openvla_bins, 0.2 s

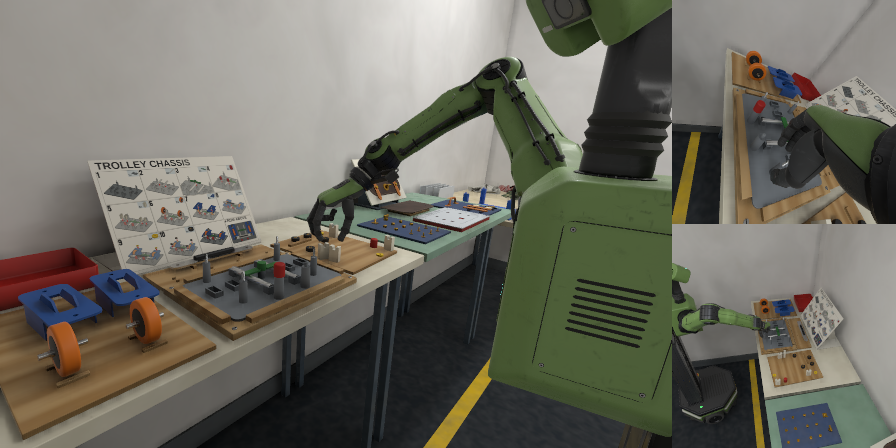R -13 27 863, -13 96 23, -96 -7 -27, 36, tips 15 21 124, 24 72 125, 7 72 125, -10 40 66. Base. Camera 383, 6 -96 -26

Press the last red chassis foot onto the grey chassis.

124 118 147 131 138 164 97 128 128 128 128 128 128 128 128 128 128 128 128 128 128 128
